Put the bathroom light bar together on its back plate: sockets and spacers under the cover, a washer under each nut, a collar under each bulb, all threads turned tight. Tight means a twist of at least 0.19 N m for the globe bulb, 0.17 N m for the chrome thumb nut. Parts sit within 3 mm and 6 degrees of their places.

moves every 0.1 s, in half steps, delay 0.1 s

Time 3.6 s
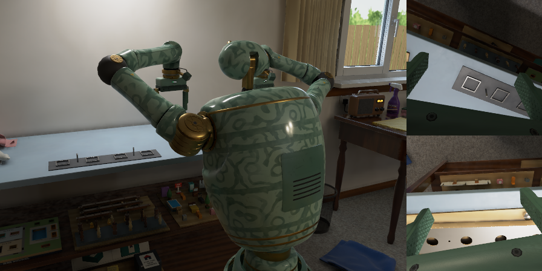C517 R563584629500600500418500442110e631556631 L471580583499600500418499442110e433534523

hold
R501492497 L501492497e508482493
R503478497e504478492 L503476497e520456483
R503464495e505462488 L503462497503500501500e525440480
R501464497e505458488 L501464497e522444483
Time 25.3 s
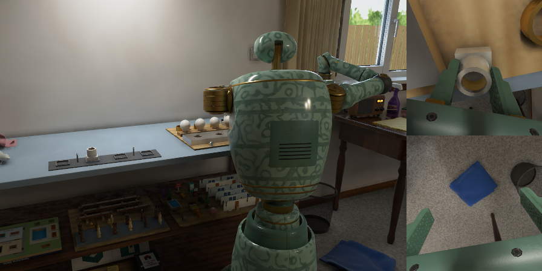C517 R654595701501600500469500595110e702560651 L574627724500600500504500600037e524578672

L499498498500500500490
L500498500500500500490
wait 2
L501498497
hold
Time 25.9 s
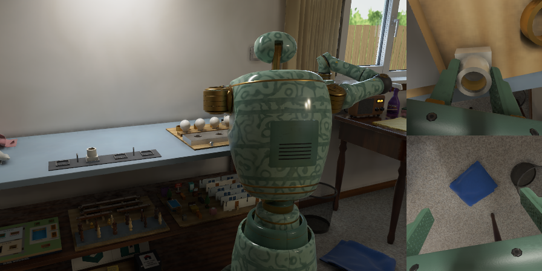C517 R654595701501600500469500595110e702560651 L574627724500600500504500600037e524578672

L499498498
hold
hold
L499482498
L497460497
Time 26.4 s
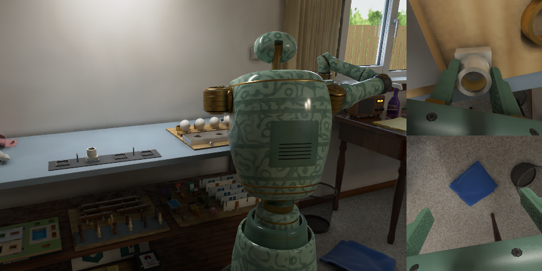C517 R654595701501600500469500595110e702560651 L574627724500600500504500600037e524578672

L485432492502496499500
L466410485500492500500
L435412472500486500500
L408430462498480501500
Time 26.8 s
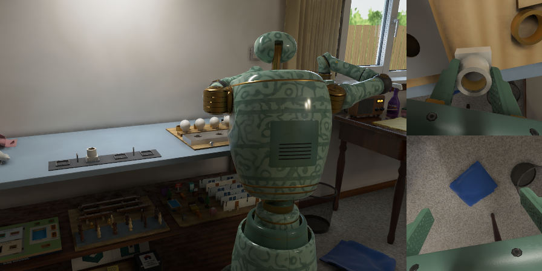C517 R654595701501600500469500595110e702560651 L570614723500600501501499600037e519571673

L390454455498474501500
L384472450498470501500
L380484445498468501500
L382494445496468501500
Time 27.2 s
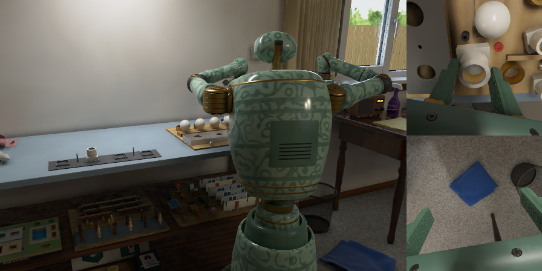C517 R654595701500600500469500595110e702560651 L549604714500600502483498598038e493564669

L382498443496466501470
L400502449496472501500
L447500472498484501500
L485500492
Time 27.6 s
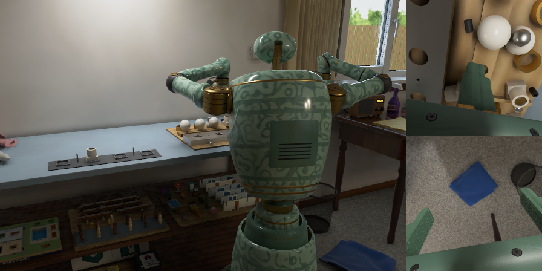C517 R654595701501600500469500595110e702560651 L525603703500600501461499592000e470562658

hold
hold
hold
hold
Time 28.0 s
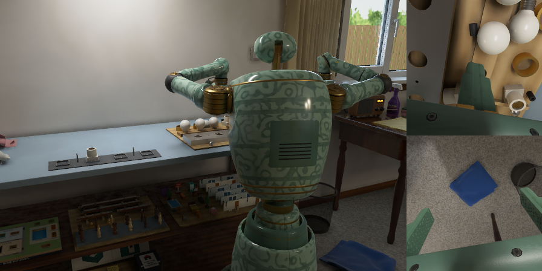C517 R654595701501600500469500595110e702560651 L523603702500600500459500591000e468562657

L511498501500496500500
L522498504503488501500
L534500508508468506500
L543500510511448507500
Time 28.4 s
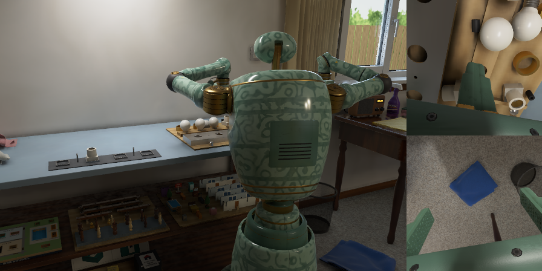C517 R654595701501600500469500595110e702560651 L526603703499600502452498588000e470561658

L545498509513438508500
L541498510515434508540
L541498510516434505540
L541498510518434503540
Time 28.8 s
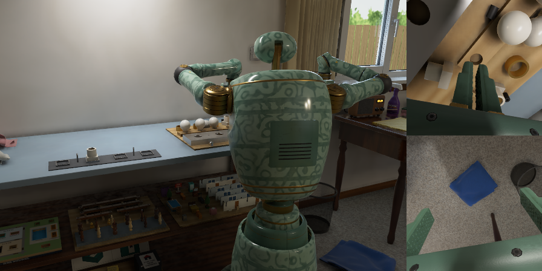C517 R654595701501600500469500595110e702560651 L536603705490599510419486557022e478553662

L543498510521434502511e548468512
L543500510521436502500e550474512
L541502510523436499500
L541506510525436499500
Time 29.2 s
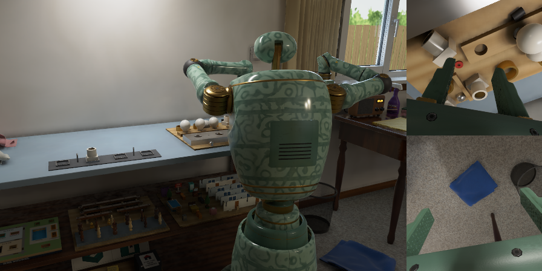C517 R654595701501600500469500595110e702560651 L545603708482597518403480509048e489546664

L538512509526438496500
L536518508526438496500
L530526509527438494500
L526532509529440493500
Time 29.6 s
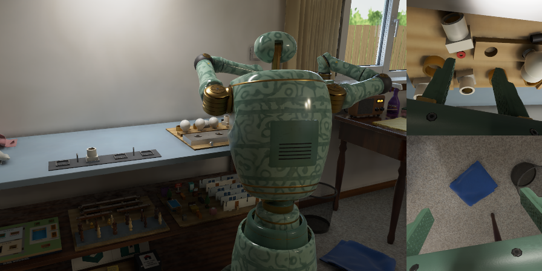C517 R654595701501600500469500595110e702560651 L553607710473593526409485461048e502541666

L518542505527448494500
L513548502523456493500
L509546501513474496500
L504538501
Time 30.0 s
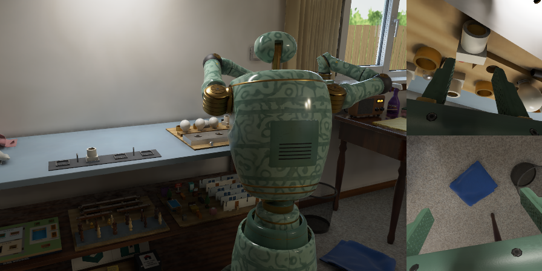C517 R654595701501600500469500595110e702560651 L556615712467589532427498431048e512540667

L501522497
L499508498
hold
hold
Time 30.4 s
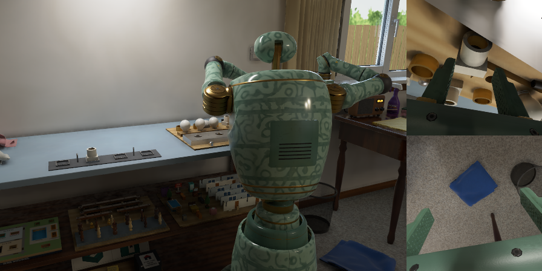C517 R654595701501600500469500595110e702560651 L557620712467589532430500429048e514543668

hold
L502506499
L504514499
L504528501501502497500e499526509
L503536501
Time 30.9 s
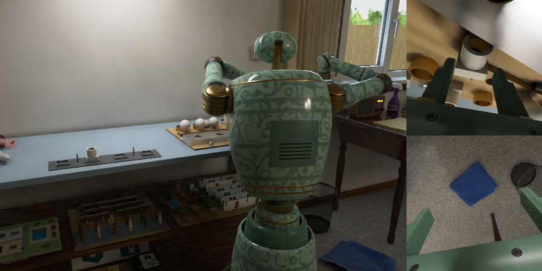C517 R654595701501600500469500595110e702560651 L557622712467589532430500429048e514544668

L500532500500502500500
L500522500
L500512500
L500506500
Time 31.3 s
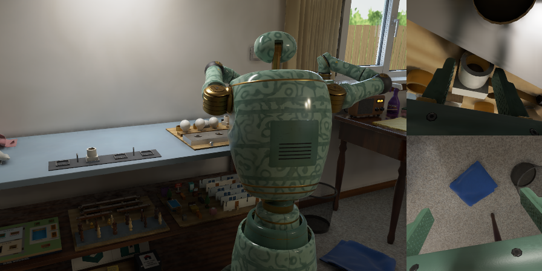C517 R654595701501600500469500595110e702559651 L558628712468589533429500430048e514549670

hold
hold
L499498498500500500460
L499498498500500500460
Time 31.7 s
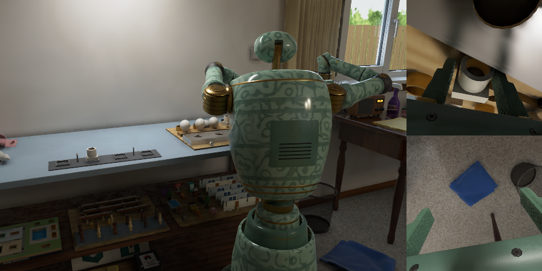C517 R654595701501600500469500595110e702559651 L558630712468589533429500430048e514550670

L499500498500500500460
L500500500500500500490
L500500500500500500490
L500500500500500500490
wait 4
L499494498
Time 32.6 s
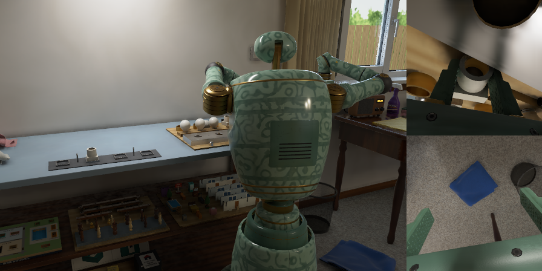C517 R654595701501600500469500595110e702559651 L558630712467589533429500430038e514550670

L499486498
L499474498
L499464498502502499500
L500458500501510502500
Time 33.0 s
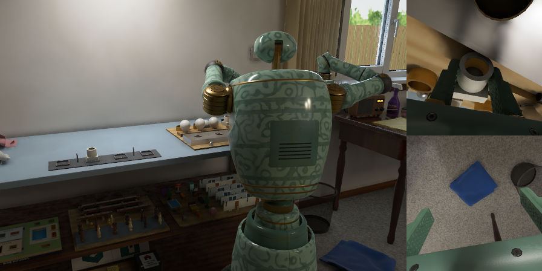C517 R654595701501600500469500595110e702559651 L558626712468589533429500430038e514548670

L500460500498520507500
L500466500494540514500
L501474502493556519500
L501478504492562521500
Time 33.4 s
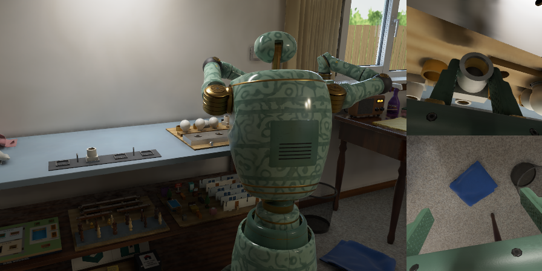C517 R654595701501600500469500595110e702559651 L558618712469588537415493448038e512544668

L501480504493562523500
L501480504496562526500
L503482503496562526500
L504482505494562529500
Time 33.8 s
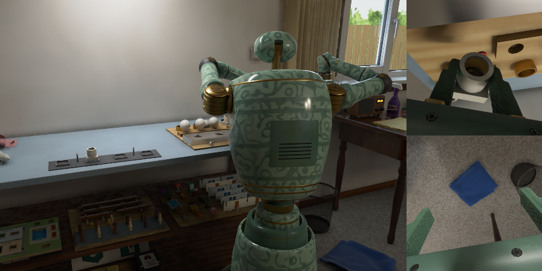C517 R654595701501600500469500595110e702559651 L558615713473585545404477486038e507545668

L502480506495560531500
L504480507497560532500
L505482509497560532500
L505484509498558534500
